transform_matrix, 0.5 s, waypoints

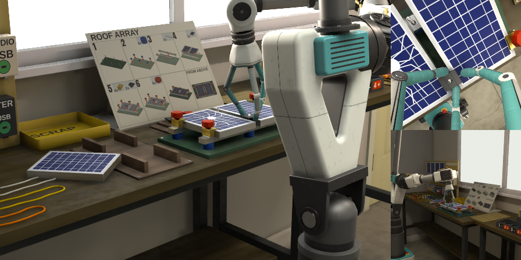R 464 -279 62, 0 -19 -98, -86 -49 10, 29, tips 0 -22 199, 15 8 198, -20 12 199. Base. Camera -681 981 525, 71 -65 -29, -68 -74 0
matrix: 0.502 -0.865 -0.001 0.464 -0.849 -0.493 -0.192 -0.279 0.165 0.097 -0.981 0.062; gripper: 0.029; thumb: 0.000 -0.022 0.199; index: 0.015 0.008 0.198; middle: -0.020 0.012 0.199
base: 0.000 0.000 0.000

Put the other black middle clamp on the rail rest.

matrix: 0.495 -0.869 -0.003 0.471 -0.853 -0.486 -0.192 -0.280 0.165 0.097 -0.981 0.107; gripper: 0.008; thumb: 0.000 -0.014 0.198; index: 0.011 0.006 0.197; middle: -0.012 0.005 0.197
base: -0.001 0.000 0.000
